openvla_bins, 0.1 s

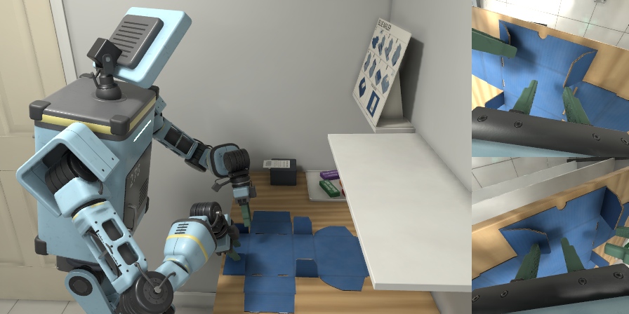R 1 294 1347, 41 64 66, 3 -73 69, 37. L 40 214 1441, 18 98 8, 9 -10 99, 45. Base. Camera 865, -4 -91 -41

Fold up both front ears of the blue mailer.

126 128 122 121 136 117 97 144 122 128 136 127 128 98 128 128 128
